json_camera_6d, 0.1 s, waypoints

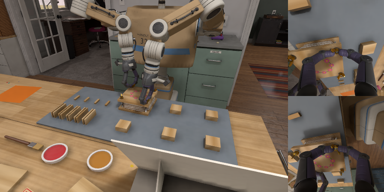R -62 -47 903, 9 91 41, 56 -39 73, 7, tips 0 -12 129, 0 11 132. L 8 29 771, -14 87 48, -44 38 -82, 8, tips 0 14 131, 0 -10 129. Base. Camera 482, 0 -87 -50
{"right": {"position": [-0.062, -0.047, 0.903], "rotation": [-0.822, -0.160, 0.547, 0.562, -0.388, 0.731], "gripper": 0.007, "thumb": [0.000, -0.012, 0.129], "index": [0.000, 0.011, 0.132]}, "left": {"position": [0.008, 0.029, 0.771], "rotation": [0.888, 0.322, -0.330, -0.440, 0.377, -0.815], "gripper": 0.008, "thumb": [0.000, 0.014, 0.131], "index": [0.000, -0.010, 0.129]}, "base": [0.000, 0.000, 0.000]}

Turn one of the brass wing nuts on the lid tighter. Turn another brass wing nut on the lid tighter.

{"right": {"position": [-0.063, -0.047, 0.903], "rotation": [-0.758, -0.200, 0.621, 0.646, -0.367, 0.670], "gripper": 0.000, "thumb": [0.000, 0.000, 0.121], "index": [0.000, -0.011, 0.116]}, "left": {"position": [0.008, 0.028, 0.770], "rotation": [0.836, 0.359, -0.415, -0.530, 0.334, -0.779], "gripper": 0.000, "thumb": [0.000, -0.001, 0.120], "index": [0.000, 0.008, 0.118]}, "base": [0.000, 0.000, 0.000]}
